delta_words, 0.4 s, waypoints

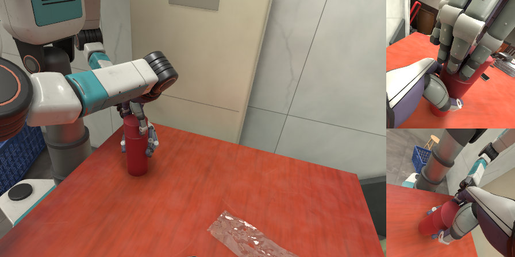R -136 412 624, 1 100 0, -62 1 78, 74, tips 15 3 122, 21 91 122, 4 92 123, -12 92 119, -28 92 103. L -128 504 618, -9 52 -85, -99 -1 10, 58, tips 15 -8 123, 21 -81 123, 4 -81 123, -12 -83 119, -28 -77 107. Camera 594, 5 55 83, 100 -9 0

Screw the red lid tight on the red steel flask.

R right 0 ccw 2 close 3t500500500i500501500m500492500r500492500l500496501 L right 0 tipaway 0 close 15t501455484i500526496m501521494r500510499l500500500
